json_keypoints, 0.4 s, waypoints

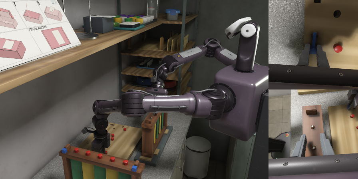R 426 154 249, -25 56 -79, 91 41 -1, 30. L 535 423 39, 1 0 -100, 39 -92 0, 15. Base. Camera -315 1049 828, 65 -66 -37, -71 -70 0
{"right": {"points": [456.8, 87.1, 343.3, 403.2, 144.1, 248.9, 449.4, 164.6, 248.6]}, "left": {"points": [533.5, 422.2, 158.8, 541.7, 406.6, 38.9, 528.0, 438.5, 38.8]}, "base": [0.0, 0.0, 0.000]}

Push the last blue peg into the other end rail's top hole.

{"right": {"points": [455.8, 88.5, 326.5, 402.3, 145.5, 232.0, 448.4, 166.0, 231.7]}, "left": {"points": [531.5, 411.5, 205.8, 536.7, 402.6, 85.9, 528.8, 421.0, 85.8]}}
